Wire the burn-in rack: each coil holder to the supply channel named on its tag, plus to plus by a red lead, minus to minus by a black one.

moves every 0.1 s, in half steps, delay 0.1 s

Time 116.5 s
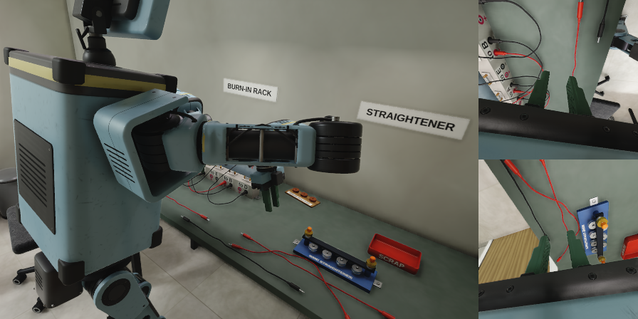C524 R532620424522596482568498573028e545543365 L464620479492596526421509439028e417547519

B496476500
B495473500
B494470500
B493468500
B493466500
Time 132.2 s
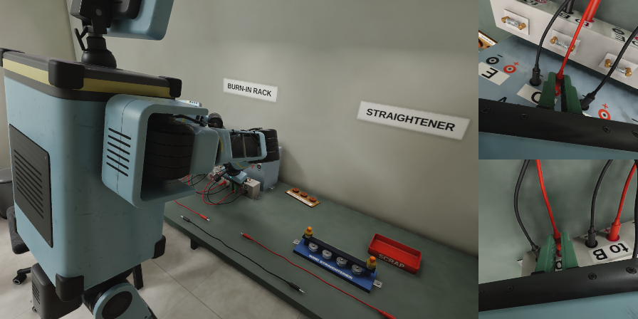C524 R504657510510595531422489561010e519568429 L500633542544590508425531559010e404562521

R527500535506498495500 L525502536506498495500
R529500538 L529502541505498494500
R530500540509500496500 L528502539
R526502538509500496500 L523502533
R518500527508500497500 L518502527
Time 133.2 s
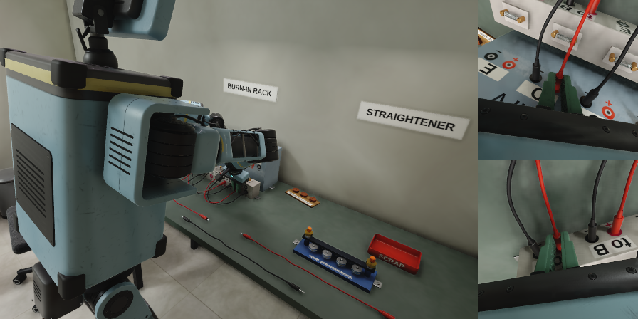C524 R505657512511594531421489561010e518569430 L501633544544589508426532559010e405562520

hold
hold
R497500500500500500518 L497502500501500502518
hold
L498500501
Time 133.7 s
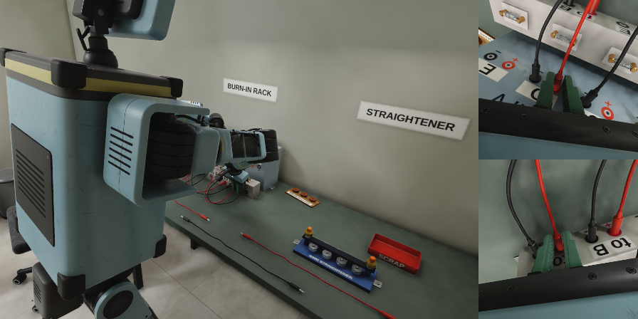C524 R505657512510594531421488561023e518569430 L501633544544589508426531559022e405562520

hold
R502496499 L500496500
R499486496 L496486498
R497472492 L488474497500498500500
R495448486500504500500 L475464497500494500500
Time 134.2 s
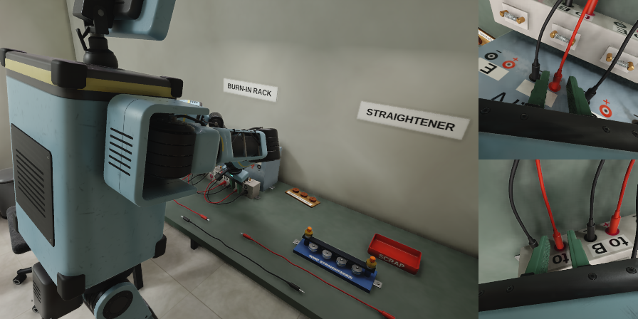C524 R505655512510594531421488561028e519568429 L500631544544589509425531559028e404561521

R493428480497512500500e522442493 L463462498498488501500e465460519
R490408480497520500500 L456462498498480504500
R490402477497526500500 L452470496498474507500
R496410465497530500500 L452480486498470507500
R507422450497532500500 L458482474498468507500
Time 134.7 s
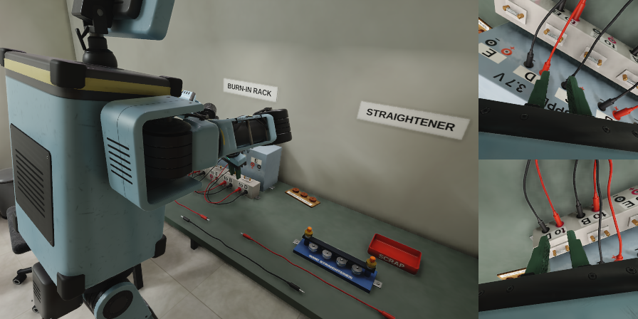C524 R502633506516595528433490573028e525553427 L489622543539591515415529545028e395552525

R521444429496534501500 L466488453498468507500
R533464412496534501500 L473492435499468508500
R538478401497532500500 L477494427499468508500
R541482396497532500500 L479494423496468508500
R540490394497534500500 L478500421496468508500
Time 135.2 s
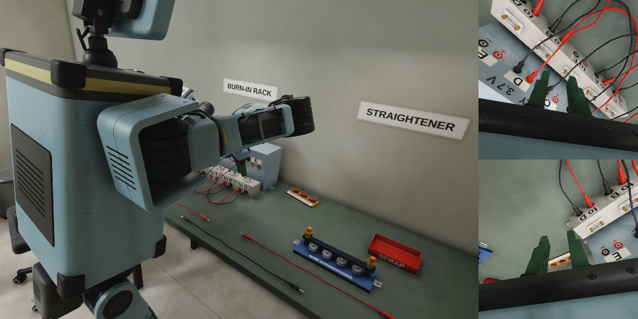C524 R510621484523595520459491591028e535542415 L480619527527593524404523517028e393545526

R540498394497534500500e535484428 L477506420498466507500
R542510393494532499500 L477512420498466507500
R543516394494532499500 L478518421498468507500
R540522394497534500500 L478522421496468508500e544506482
R538522395497534500500 L478522421496468508500
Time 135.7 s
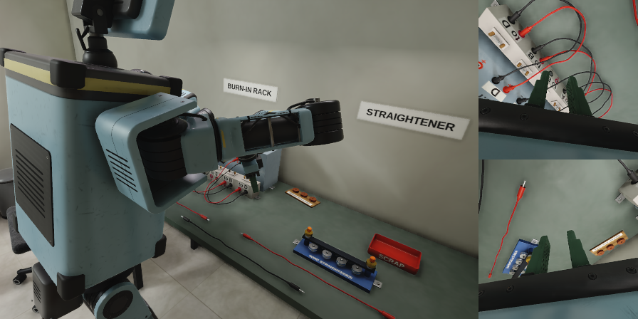C524 R521622454528596509489494599028e545539394 L474622505512595529402517486028e401544523

R538522395497532500500 L478522421499466508500
R538522395497532500500 L477522420499466508500
R540522394496532501500e507512407 L478522419498468507500
R540522394494532499500 L478522419498468507500
R537522396496532498500e494530394 L477522420498468507500
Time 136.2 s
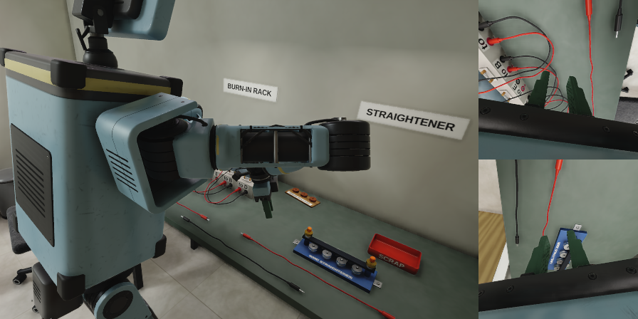C524 R532628425529596497520497598028e550543368 L468628483496596528411509456028e414549516

R536524395497534500500 L477524420498468507500
R535530401497534500500 L479530423498468507500
R530542411497532500500e478530419 L481542432496468508500
R525556428497530500500 L483556445498468507500
R522564443497528500500 L487564457498472507500
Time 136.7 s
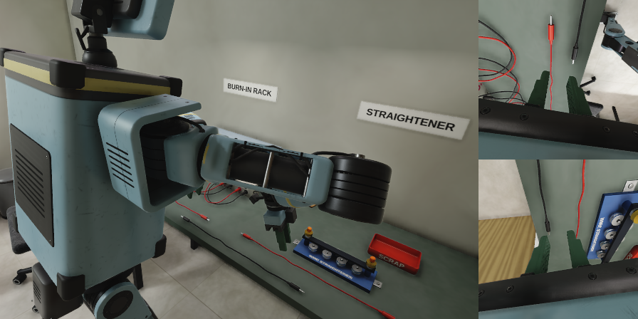C524 R541637398527595486550499587028e546551341 L462637463481596523428503431028e425558507

R515554463497522500500 L493554470498480504500
R507540477499514498500 L495542484500486503500
R503520490 L497522492
R500506497500502500500 L498508497500498500500
L500500500
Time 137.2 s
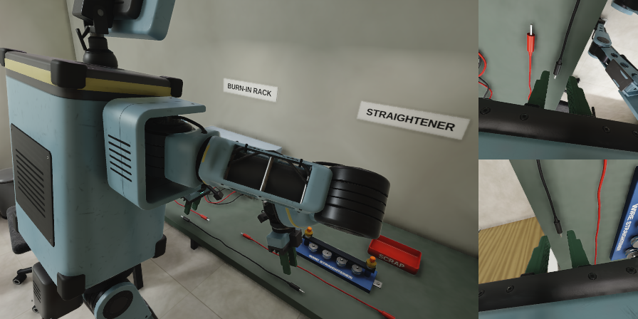C524 R544648391525595481562500579028e545555338 L460648457475595520439500421028e428569502

hold
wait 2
R502508499500500500492 L497506502500500500492
R506516495 L493514508
R511528492e499514498 L488526511
R514536489500498500500 L487534513
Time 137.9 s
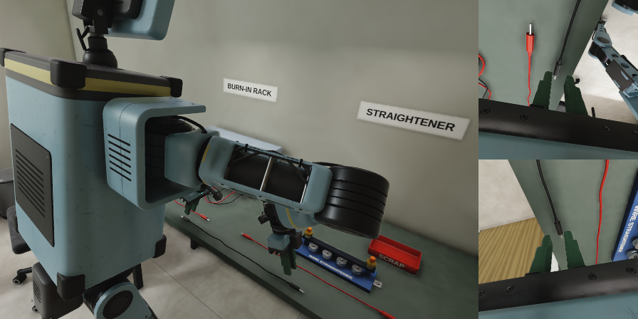C524 R544650390524595481562500578020e545555338 L459650457475595520439500421020e427569502

R514538489 L486538511
R514536492 L489534508
R508532494 L492530506
R503526498 L497526502
R500518500 L500518500
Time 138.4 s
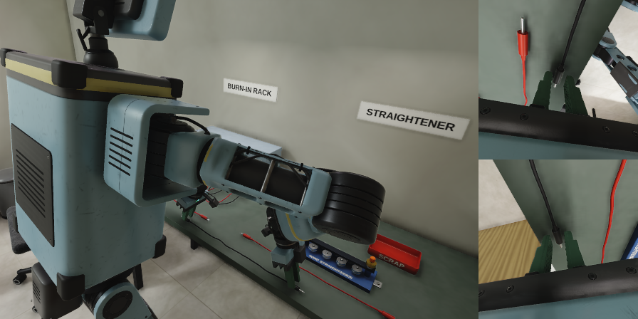C524 R547660388525595481561500579020e545559339 L456659460475595520439500421020e425574503

R500510500 L500512500
R500504500
hold
hold
R500504500500500500480 L500502500498500501480
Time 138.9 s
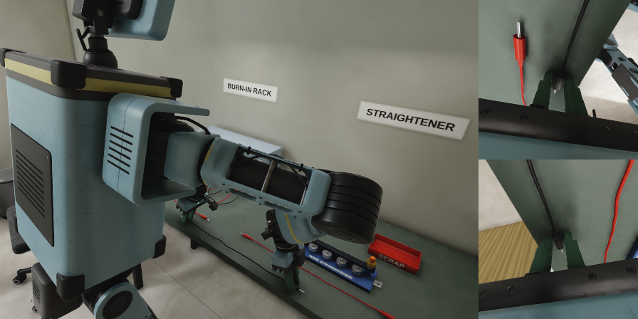C524 R547662388525595481561500579020e545560341 L456662460475595520439500421020e425576502

hold
hold
hold
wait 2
R501492504502496499500 L498490501500504500500e503486500
R496478508502492499500 L500476503500510500500
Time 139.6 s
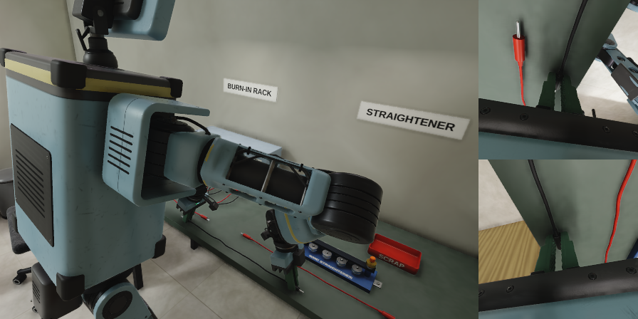C524 R547662387525595480561501579010e545560341 L456662460475595519439500421010e425576502

R491458512502486499500 L501456504502516499500
R485442517501480502500 L496442505500520500500
R480430530501478502500 L498430514500522500500
R481426545501476502500 L503428520500524500500
R480424556500476500500 L505426526500524500500
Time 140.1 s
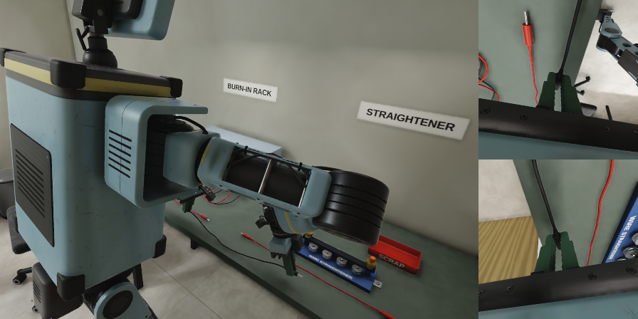C524 R544649392527595486549499587010e544556336 L456649462479595523427500431010e424566506

R478424567502476499500 L506424531501524502500
R477432575503476500500 L508432537501524502500
R479446581501476502500e521478564 L510446543500524500500
R480462593501474502500e522480584 L512464549500526500500
R481476600503474500500e518486592 L517478555500524500500
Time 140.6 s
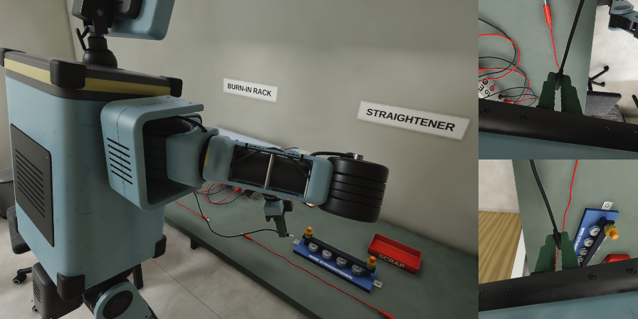C524 R538630411529595494527497596010e548552347 L458630471485595527413500450010e420551512

R480484606503476500500 L518486559500524500500
R480488606503476500500 L516488558500524500500
R480490606503476500500 L516488558500524500500
R478490607503476500500 L518490559500526500500
R480490606503476500500 L518490559502526499500
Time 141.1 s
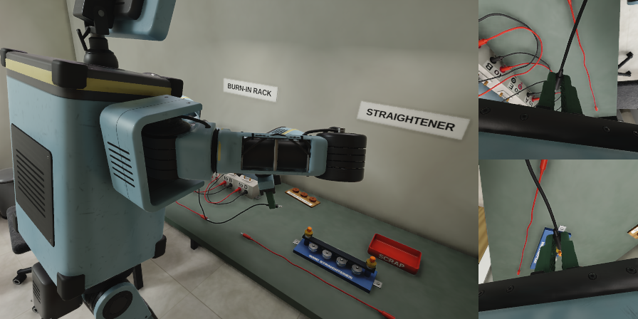C524 R533625440529596503504496600010e550549373 L462625487491595530404500472010e412546517

R480490606503474500500 L516490558502524499500
R480488606503474500500e479492581 L516490558500524500500
R478488607504476502500e473492581 L518490559500524500500
R480488606504476502500 L518490557502524499500
R479492604503476500500 L518490557502526499500
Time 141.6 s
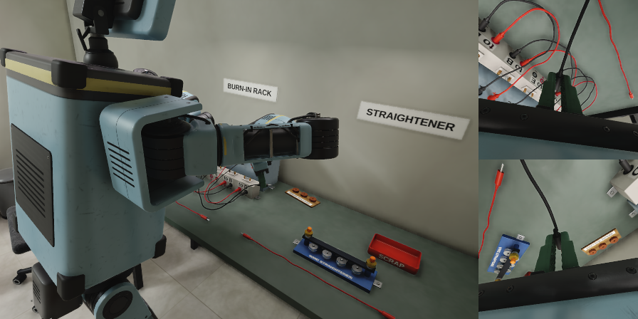C524 R528623469527596512480494598010e545548397 L467623503499595531400500496010e405543521

R480492603503476500500 L517492555500526500500
R479492601503474500500 L517498555500524500500
R482500592504474499500 L516518548500524500500
R485512579504476499500 L514544537500524500500
R490524566503476500500 L515570526502524499500e507534500
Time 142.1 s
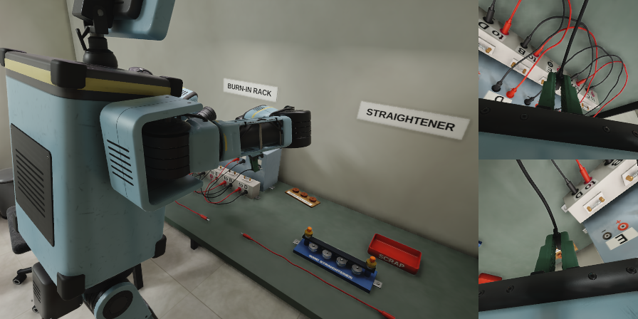C524 R522621497523595520457492590010e534550416 L472623518506595530402500520010e400543523

R493532553503476500500 L515588519502526499500
R495536546503476500500 L514594515500526500500
R497532542503476500500 L509590516500524500500
R502526536503476500500 L501574517502524499500
R505520529503476500500 L493558518502524499500
